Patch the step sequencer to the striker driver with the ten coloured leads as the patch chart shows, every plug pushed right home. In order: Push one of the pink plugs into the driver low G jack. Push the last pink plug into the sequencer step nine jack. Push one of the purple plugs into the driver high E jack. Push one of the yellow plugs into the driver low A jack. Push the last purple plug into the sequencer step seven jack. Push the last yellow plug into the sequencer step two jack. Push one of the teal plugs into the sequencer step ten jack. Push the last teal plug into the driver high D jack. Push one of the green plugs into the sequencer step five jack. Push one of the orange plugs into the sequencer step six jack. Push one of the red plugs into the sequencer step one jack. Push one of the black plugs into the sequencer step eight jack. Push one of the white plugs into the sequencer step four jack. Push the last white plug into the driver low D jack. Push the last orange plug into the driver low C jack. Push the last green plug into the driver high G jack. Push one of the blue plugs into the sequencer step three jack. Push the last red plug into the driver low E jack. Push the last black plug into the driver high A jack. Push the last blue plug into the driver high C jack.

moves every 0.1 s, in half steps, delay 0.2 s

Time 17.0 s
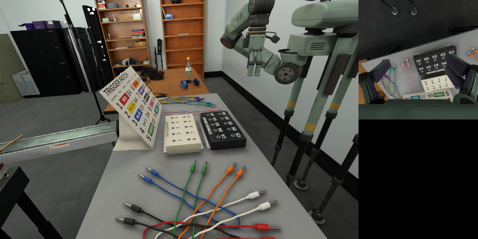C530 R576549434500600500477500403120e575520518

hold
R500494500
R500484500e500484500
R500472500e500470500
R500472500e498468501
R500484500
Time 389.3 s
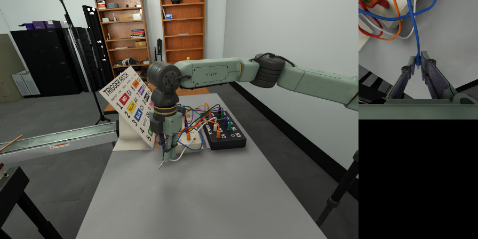C530 R486587354493600502578506438013e571536393

R566460493530474494500
R571462499531474496500
R575464504531472496500
R576468512530474494500
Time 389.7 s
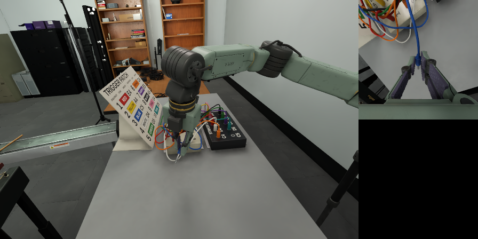C530 R501577351493597524590516459013e575525393

R577472520530474494500
R578476527531474496500
R576478532531474496500
R574482539530474494500
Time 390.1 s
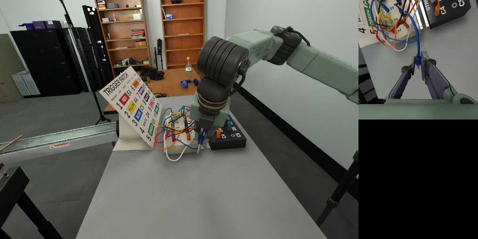C530 R514571352490591541595520478013e580518396

R570488545530474494500
R565494549530476494500
R562496552533474495500e536480531
R556500553531474496500e532492537
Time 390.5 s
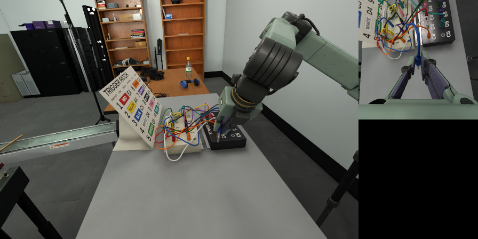C530 R532567361481579558598520504013e590508403

R551506557531474496500e532498537
R544512556531476496500e529500534
R537516554531474496500e528502532
R530520553531474496500e525502529
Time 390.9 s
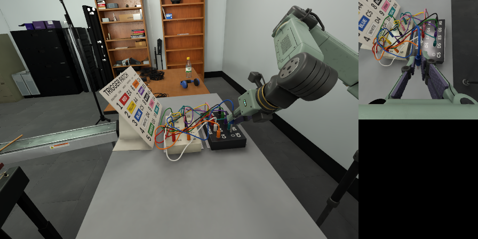C530 R543567372471566570595514526013e597507410

R524526549529476497500e521504524
R519534546524480497500e512516525
R513542542518484497500e503538535
R506538530510492498500e496540527
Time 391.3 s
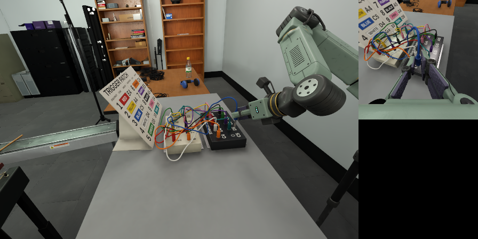C530 R549572382459551576589504545013e602508416

R502530516
R500518504
hold
R500502500
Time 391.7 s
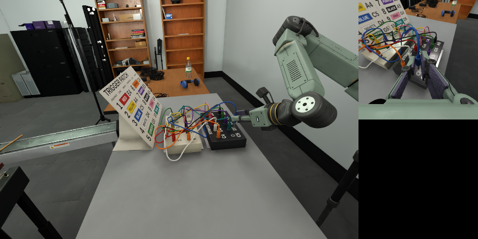C530 R551579388456547577587500550013e601514420

hold
hold
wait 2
R500512500499500503500
R502524499
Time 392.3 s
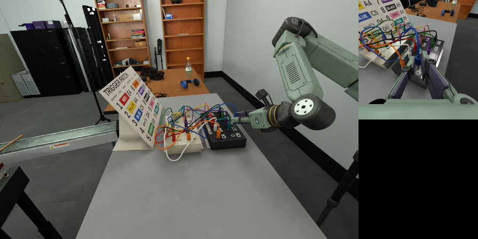C530 R551580387456547577587500550013e601514420

R502532499
R500530500
R500528500
R500526500497500499500
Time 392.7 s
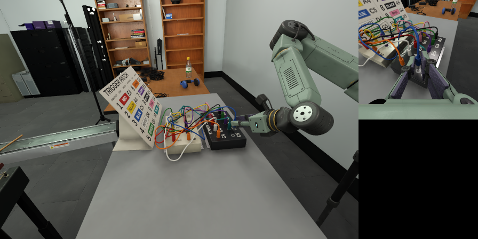C530 R551584387456547576587501550013e599516419

R500520500488500492500
R500514500477500486500
R500506500475500486500
R501504497478500487500
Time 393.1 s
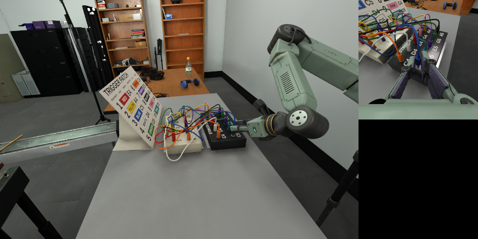C530 R550589388458554573587501549013e600519422

R501506497480500487500
R502506499480500487500
R500504500480500487500
R500504500480498489500
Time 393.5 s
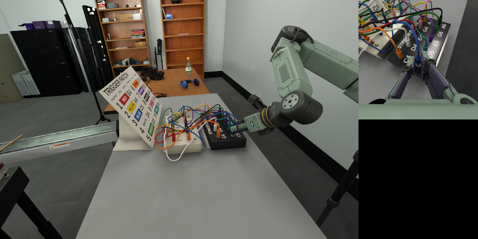C530 R550590388463567564587501549013e606521428

R500504500480500489500
R502504499480500489500
R502512499
R502520499
